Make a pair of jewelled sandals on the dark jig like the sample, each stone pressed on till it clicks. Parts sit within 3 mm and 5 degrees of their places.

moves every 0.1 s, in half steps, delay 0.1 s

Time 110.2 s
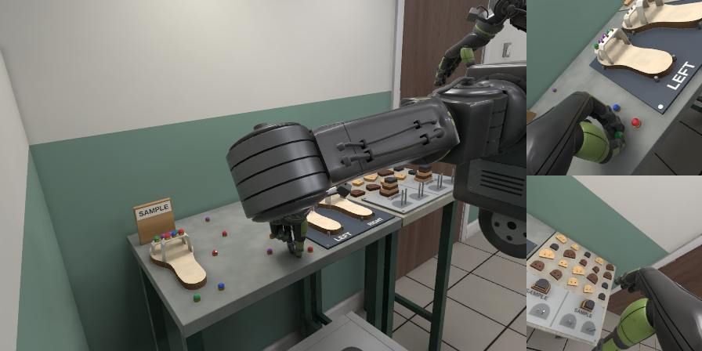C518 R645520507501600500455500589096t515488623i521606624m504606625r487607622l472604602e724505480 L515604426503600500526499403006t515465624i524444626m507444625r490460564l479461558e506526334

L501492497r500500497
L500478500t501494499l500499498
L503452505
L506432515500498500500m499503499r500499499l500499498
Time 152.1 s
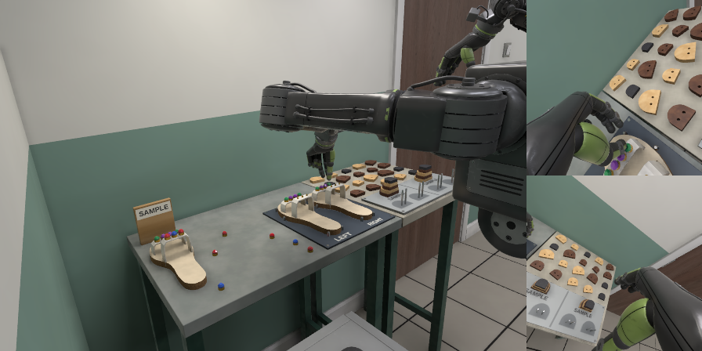C518 R645520508501600500455500589096t515488623i521606624m504606625r487607622l472604602e725504479 L548586511508600501520500402016t515468624i524437626m507437625r490460566l479461559e512519421

L491456487500498500500
L479448473498494501500
L460462446498490501500
L444484423498486501500e461482430
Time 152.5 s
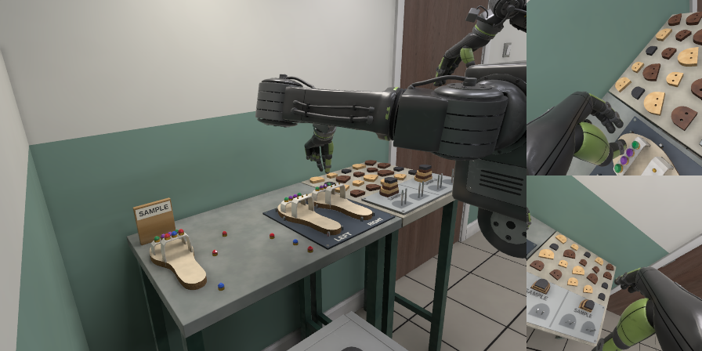C518 R645520508500600500455500589096t515488623i521606624m504606625r487607622l472604602e725504479 L545577507507600501523500403016t515468624i524437626m507437625r490460566l479461559e508514414

L434502413498484501500
L434510413499484503500
L434516413499484503500
L434518413498484501500
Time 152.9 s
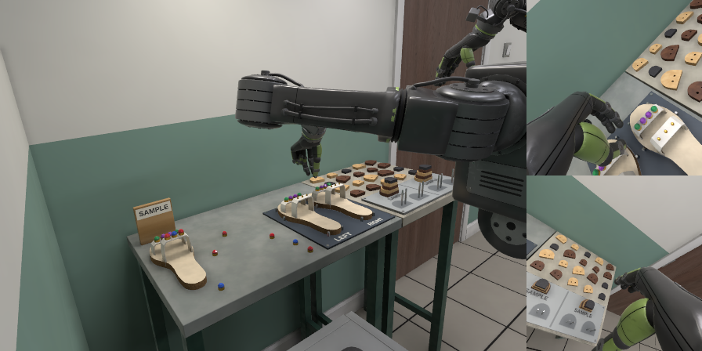C518 R645520507501600500455500589096t515488623i521606624m504606625r487607622l472604602e724505479 L530578489506600502534500406016t515468624i524437626m507437625r490460566l479461559e499515395

L436516414498484501500e479508409
L435516412498484501500e487508412
L436514414498484501500
L436518414496482502500
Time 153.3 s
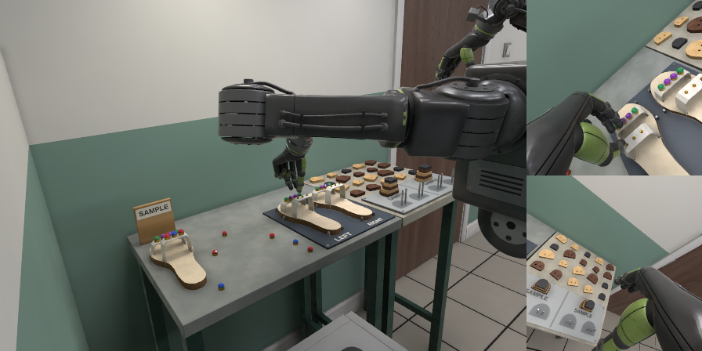C518 R645520507501600500455500589096t515488623i521606624m504606625r487607622l472604602e725504479 L516582469505600501546499411016t515468624i524437626m507437625r490460566l479461559e496518374

L439528419497484504500
L445540425499486503500
L460552446500490500500
L477556469500494500500
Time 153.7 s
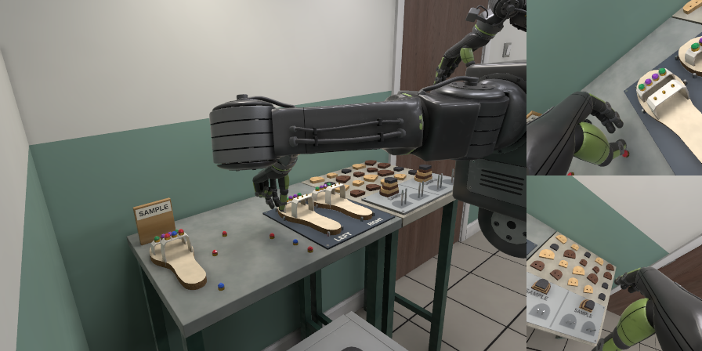C518 R645520507501600500455500589096t515488623i521606624m504606625r487607622l472604602e725504480 L503589452503600501556499417016t515469624i524437626m507437625r490460566l479461559e497522358

L490544485
L497526495
L500512500
L502502499
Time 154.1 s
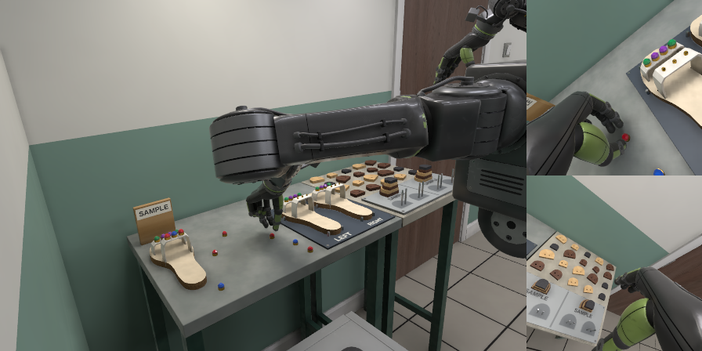C518 R645520507501600500455500589096t515488623i521606624m504606625r487607622l472604602e725504479 L500598449503600501557499418016t515469624i524437626m507437625r490460566l479461559e497524358

hold
hold
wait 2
L503498501
L504498503
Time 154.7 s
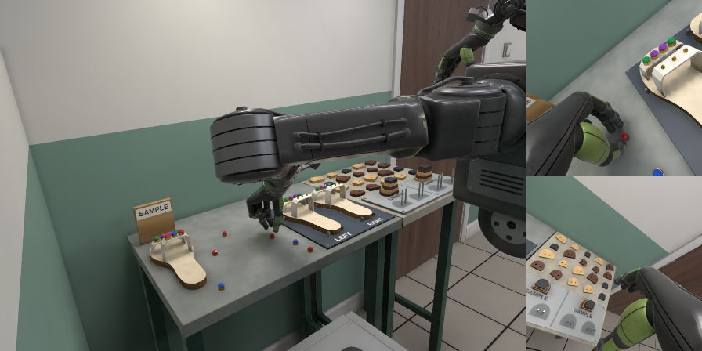C518 R645520507501600500455500589096t515488623i521606624m504606625r487607622l472604602e725504480 L500598449503600501557499418016t515469624i524437626m507437625r490460566l479461559e497524358

hold
hold
hold
L498508496500498500500
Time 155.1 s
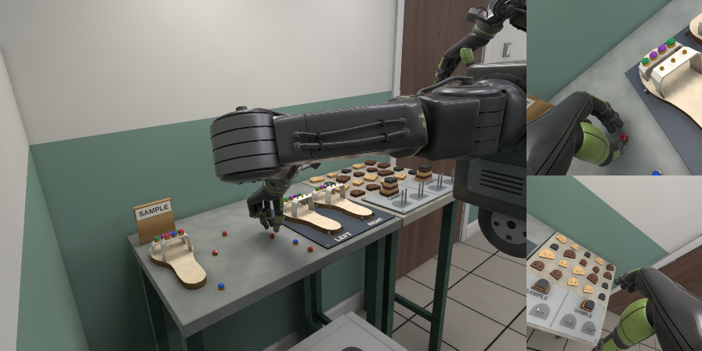C518 R645520507501600500455500589096t515488623i521606624m504606625r487607622l472604602e725504480 L501598450503600501557499418016t515469624i524437626m507437625r490460566l479461559e497524358

L495520496
L496526497
L499524498t500495500i499506500m500504500
L502514499
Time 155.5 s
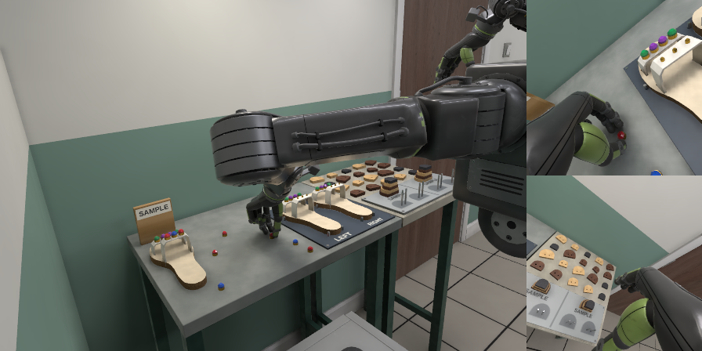C518 R645520507501600500455500589096t515488623i521606624m504606625r487607622l472604602e725504479 L500604449503600501558499419015t515468624i524438626m507438625r490460566l479461559e497525360

L502506499i500506499m500504500
Lt500496500i500507499m500504500
Lt500501500i500502500m500504501
Lm500505500
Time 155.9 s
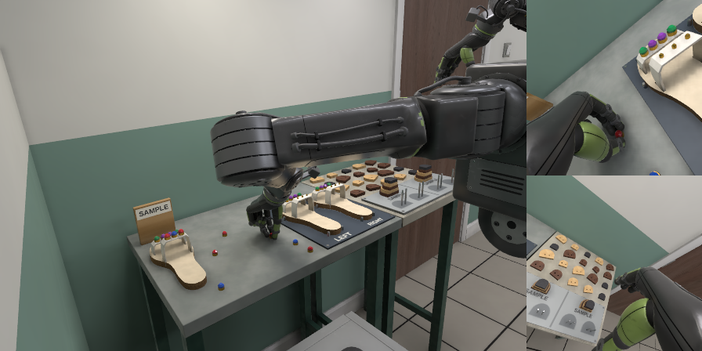C518 R645520507501600500455500589096t515488623i521606624m504606625r487607622l472604602e725504479 L500604450503600501558499418007t515465625i524443626m507443625r490460566l479461559e497525360

Lt500495498i499502499m500501499
Lt501492498i499503499r500500497l500500498
L503500496t500491498
L501492497t500493499i499504499r500500497l500500497
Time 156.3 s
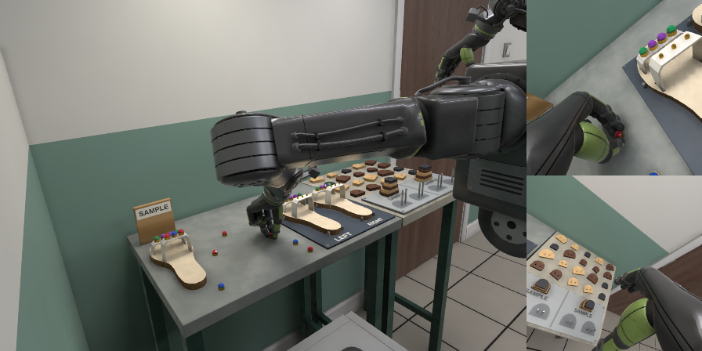C518 R645520507501600500455500589096t515488623i521606624m504606625r487607622l472604602e725504479 L500604450503600501558499418006t515464624i524443626m507443625r490460564l479461558e497525360

L502480499t500495499m499502499r500500497e499490498
L508460507t501495499m499503499l500500498e498486501
L518444517e498486508
L535438536r499499498l500499498e497482533
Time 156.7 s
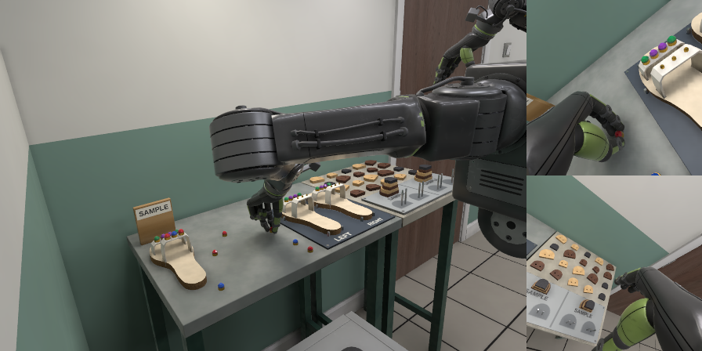C518 R645520507501600500455500589096t515488623i521606624m504606625r487607622l472604602e725504480 L502597451503600501558499419006t514464625i524443626m506443625r490460561l479461555e496523360

L550436552
L560440561498500501500
L561446563
L551458554
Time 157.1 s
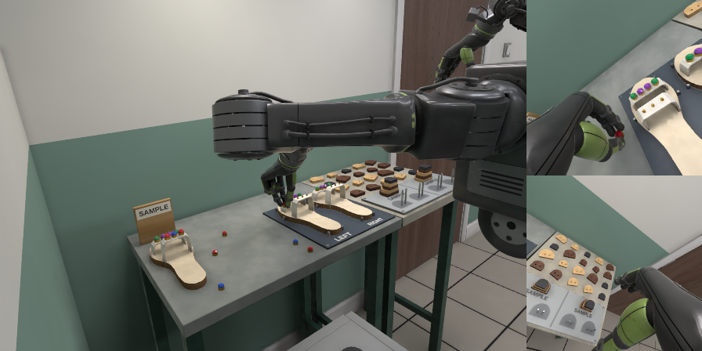C518 R645520508501600500455500589096t515488623i521606624m504606625r487607622l472604602e724504480 L514584464503600500558499419006t515464625i524443626m506443625r490459560l478460554e496518375

L541470544
L527490526
L512508510e502494517
L503510501e500496504
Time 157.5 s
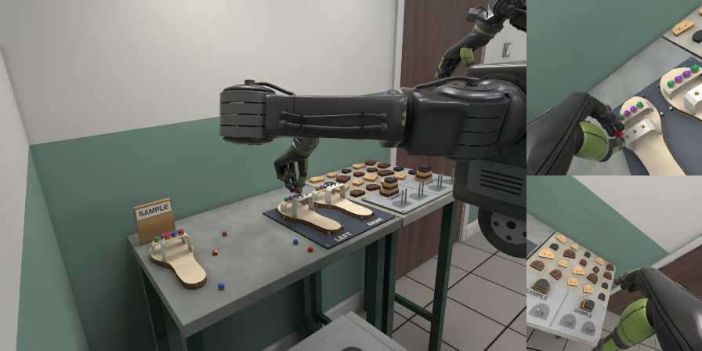C518 R645520508501600500455500589096t515488623i521606624m504606625r487607622l472604602e724505480 L520582471503600500558498419006t515464625i524443626m506443625r490459560l478460554e497516385

hold
hold
hold
hold
hold
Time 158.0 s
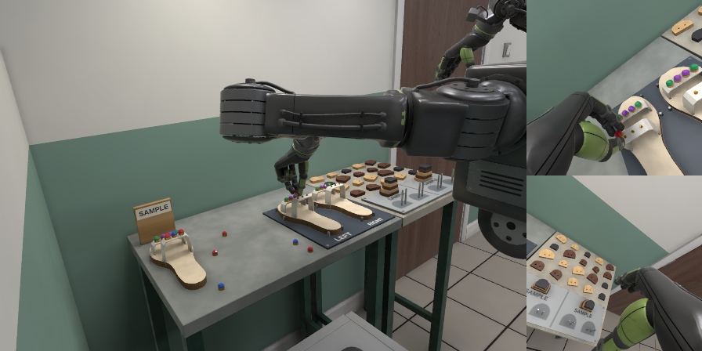C518 R645520508501600500455500589096t515488623i521606624m504606625r487607622l472604602e724505480 L520582471503600500558499419006t515464625i524443626m506443625r490459560l478460554e497516385

hold
L501500497
hold
L501498497
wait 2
L502506499
L503512501502502499500
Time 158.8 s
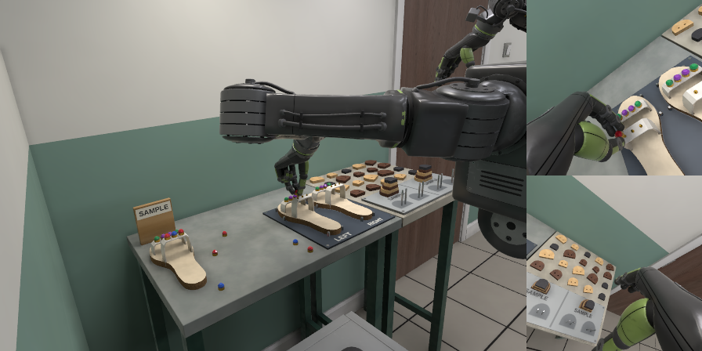C518 R645520507501600500455500589096t515488623i521606624m504606625r487607622l472604602e724505480 L520582471503600500558499419006t515464625i524443626m506443625r490459560l478460554e497517385

L503514501m500501500r500499500
L502512499
L501506497
hold
